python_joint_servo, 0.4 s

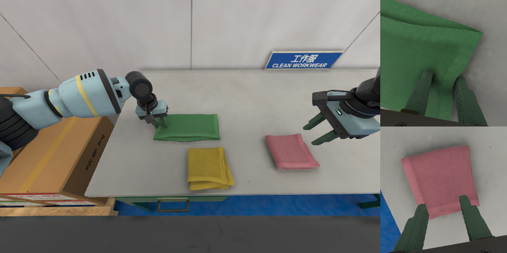R joints 125 77 -87 122 -88 93 -45, 426 -376 940, 9 0 -100, 100 0 9, 42. L joints 111 32 -92 88 88 -76 57, 560 130 816, 1 -17 -99, -2 99 -17, 31. Torso joints 370. Base. Head 0 52. Camera 202 0 1265, 62 0 -79, 0 -100 0
right.servo_j([2.178, 1.351, -1.521, 2.132, -1.543, 1.618, -0.794])
right.gripper.move(0.042)
left.servo_j([1.944, 0.556, -1.597, 1.535, 1.540, -1.321, 0.990])
left.gripper.move(0.031)
torso.move(0.370)
base.move(0.000, 0.000, 0.000)
head.move(0.000, 0.908)

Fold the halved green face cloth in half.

right.servo_j([2.178, 1.351, -1.521, 2.131, -1.543, 1.618, -0.795])
left.servo_j([1.930, 0.565, -1.582, 1.537, 1.551, -1.297, 0.978])
left.gripper.move(0.026)
